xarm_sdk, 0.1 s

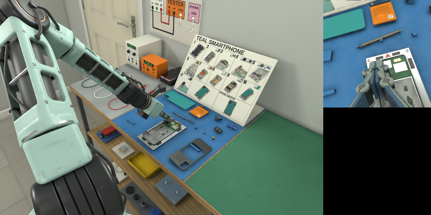R 596 1 44, 56 -34 -76, -52 -85 0, 0. Base. Camera -120 -171 647, 77 21 -60, 26 -96 0
arm.set_servo_cartesian([596.2, 1.0, 44.3, -179.8, -40.6, -31.6])
arm.set_gripper_position(0)
base.move(0.0, 0.0, 0.0)

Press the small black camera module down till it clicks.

arm.set_servo_cartesian([596.0, 1.6, 40.1, -179.9, -40.6, -31.6])
base.move(0.0, 0.1, 0.0)
